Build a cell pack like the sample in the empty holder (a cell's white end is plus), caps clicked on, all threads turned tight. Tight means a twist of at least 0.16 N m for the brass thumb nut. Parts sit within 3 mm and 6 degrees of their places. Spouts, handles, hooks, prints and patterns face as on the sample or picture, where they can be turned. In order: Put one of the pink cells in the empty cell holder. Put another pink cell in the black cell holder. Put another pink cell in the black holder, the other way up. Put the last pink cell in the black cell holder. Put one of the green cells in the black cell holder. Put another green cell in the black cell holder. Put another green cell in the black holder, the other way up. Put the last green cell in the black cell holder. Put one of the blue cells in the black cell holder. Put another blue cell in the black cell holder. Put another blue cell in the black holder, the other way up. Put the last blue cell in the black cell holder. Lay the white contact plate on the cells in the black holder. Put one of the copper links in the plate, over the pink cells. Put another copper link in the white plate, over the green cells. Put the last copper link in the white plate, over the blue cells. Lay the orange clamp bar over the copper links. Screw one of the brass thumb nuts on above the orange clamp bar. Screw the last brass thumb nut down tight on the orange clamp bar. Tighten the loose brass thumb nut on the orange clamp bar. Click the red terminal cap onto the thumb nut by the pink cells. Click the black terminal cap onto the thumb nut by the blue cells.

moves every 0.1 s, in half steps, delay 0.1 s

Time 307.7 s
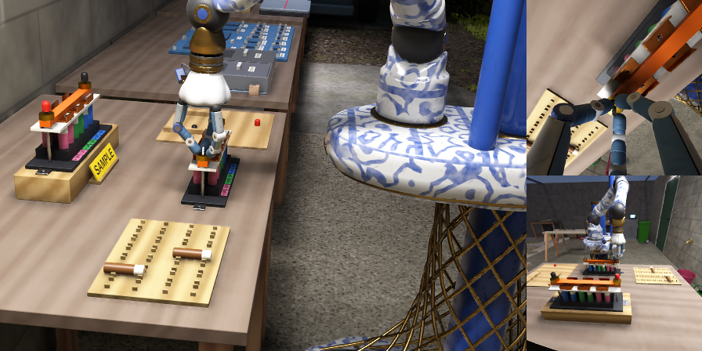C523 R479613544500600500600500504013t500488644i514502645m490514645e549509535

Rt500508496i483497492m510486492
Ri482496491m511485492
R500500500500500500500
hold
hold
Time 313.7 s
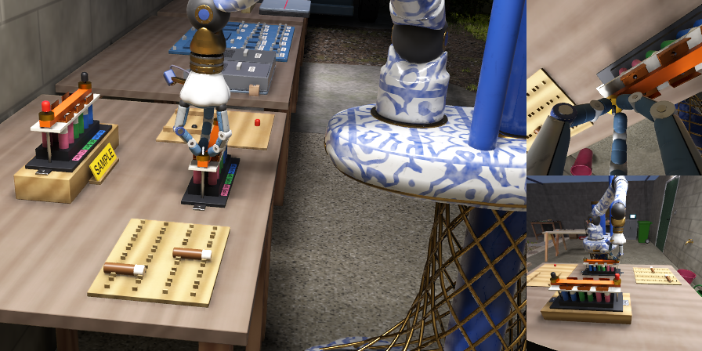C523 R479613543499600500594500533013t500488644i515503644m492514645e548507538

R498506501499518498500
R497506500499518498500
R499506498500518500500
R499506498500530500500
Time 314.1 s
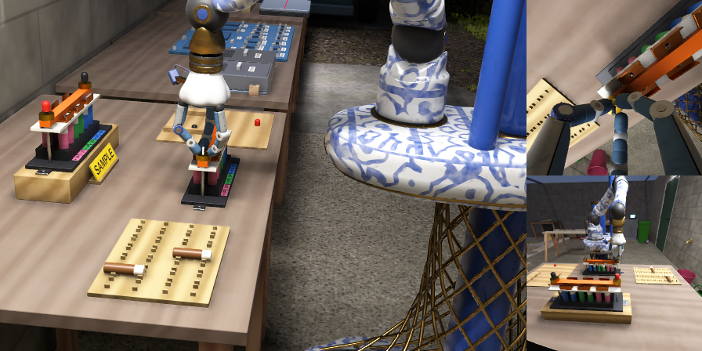C523 R479613544500600500598500520013t500488644i515501644m493515645e548508537

R500506500500540500500
R500506500500530500500
hold
hold
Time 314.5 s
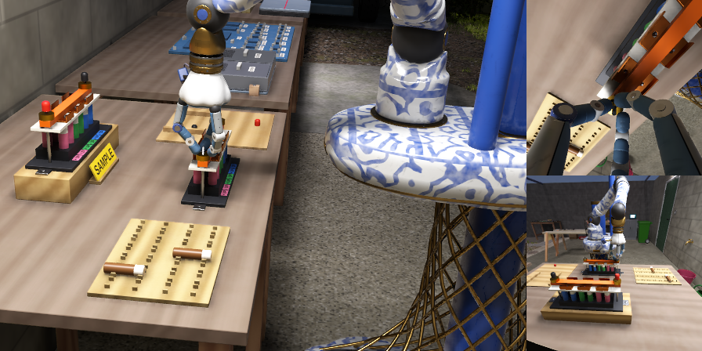C523 R479613544500600500600500501014t500488644i516500644m495516644e549509535

R500500500500500500500
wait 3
R500502500i484498492m509484491
R500504500499502498500t500505497i488500494m506486494
Rt500494500i499506499m494493499
Rt500484502i509512502m483499502
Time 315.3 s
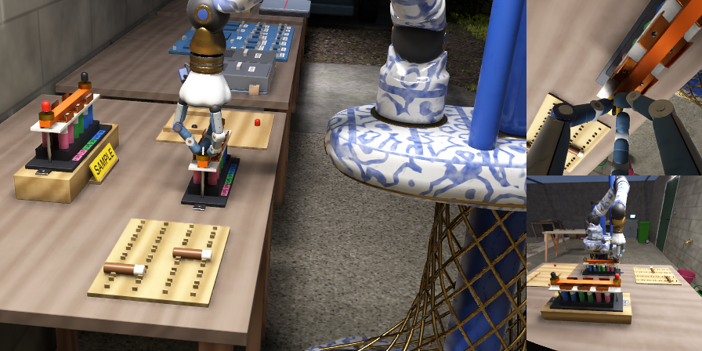C523 R479613544500600500600500500014t500488644i515500644m495516644e549509535

R500502500500490500500t500482503i512514503m480501503
R498500501502474499500t500484503i510511503m481503503
R498498501502444499500t500494501i505506501m491501501
R500498500500418500500t500499500m497500500
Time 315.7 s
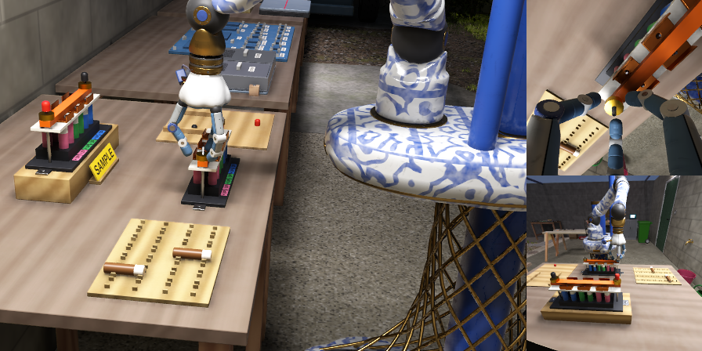C523 R479614544500600500600500509041t500471646i525512646m476515647e548509536

R500500500500404500500
R500500500502404499500t500501500m501500500
R500500500502404499500
R500500500502402499500
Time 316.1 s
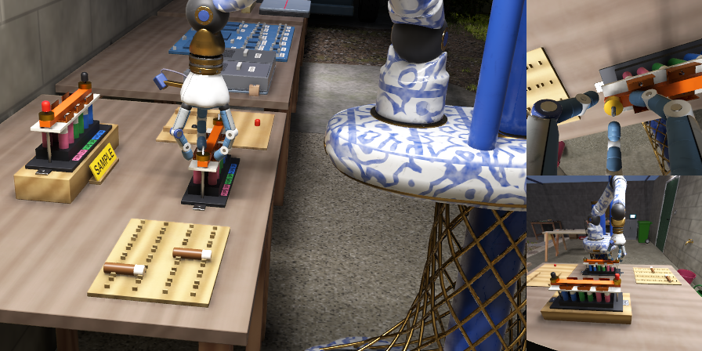C523 R479614544500600500573500568045t500470646i526515646m473515647e546505542

R501498502502404499500
R500498500500404497500
R500500500500404497500e490490523
R500500500500410500500
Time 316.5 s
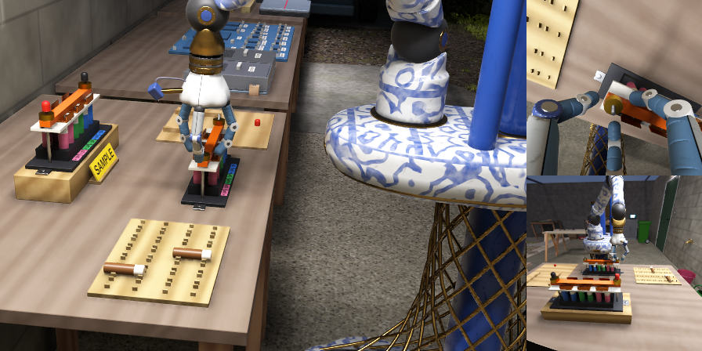C523 R479613543500600500500500600045t500470647i526515646m474515647e543501549

R502500499500442500500
hold
hold
hold
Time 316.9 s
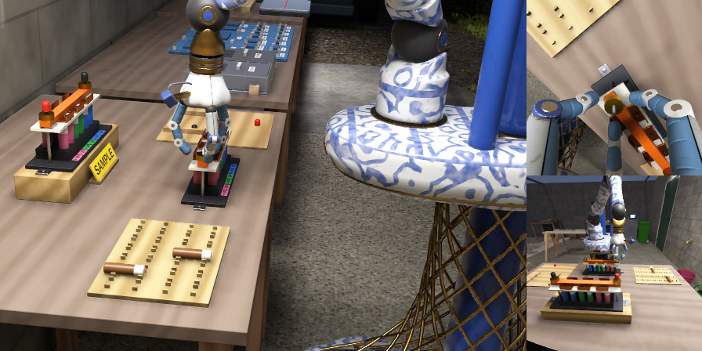C523 R479613543500600500466500594045t500470647i526515646m474515647e543500551

Rm501499500
Rt500505500i496498500m504497500
R498502501m504497500
R498502501500502500500t500505500i496498500m505497500
Rt500505500i496498500m505497500
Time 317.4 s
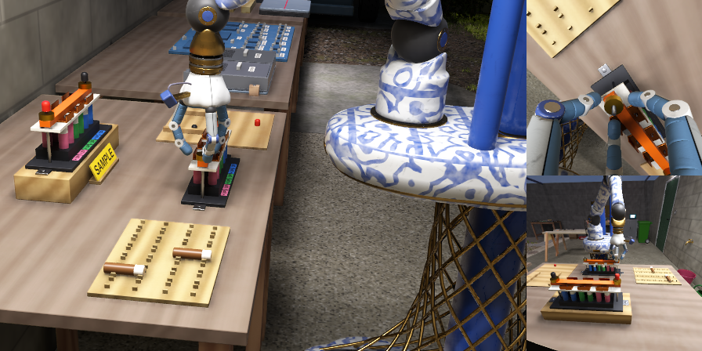C523 R479614543500600500466500594038t500474647i524514647m477513647e542500551

Rt500505500i496498500m505497500
R500500500500504500500t500505500i496497500m505497500
R500500500500522500500t500505500i496497500m505497500
R500500500500542500500t500503500i496497500m505497500
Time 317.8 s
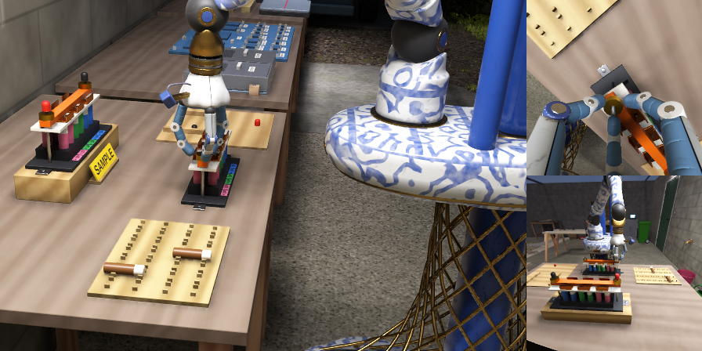C523 R479614544500600500470500595025t500480647i519511647m483510647e543501551

R500500500498550501500t500499500i496498500m501500500
R500500500498552501500i496498500
R500500500500552500500t500500499i495498500
R500500500500552500500t500504499i497499499m504495498
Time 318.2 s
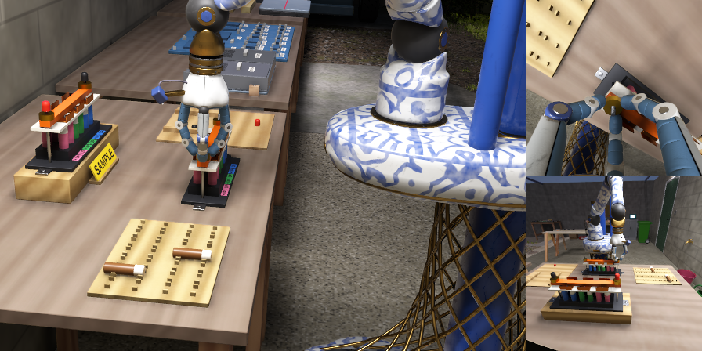C523 R479614544500600500507500600023t500479647i515508647m484511648e544502548

R500500500500550500500t500510496i491495495m512491494
R502500499498550501500t500513494i485494491m517488490
R500500500500550503500t500511495i485495492m515489491
R500500500500552500500t500509496i485497493m513488492
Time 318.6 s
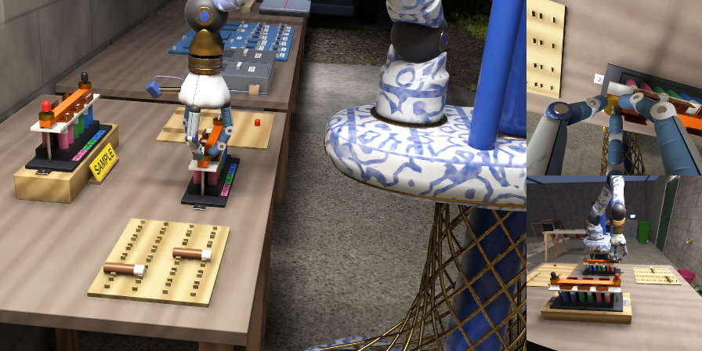C523 R479614544500600500544500590017t500483645i515505646m487512647e545503545

R502502499500550500500t500503499i492502497m507490495
R500504497500550500500i495501498m504493497
R499506498500552500500t500501500i493501498m504492497
R499506498500552500500t500502499i493499497m505491496
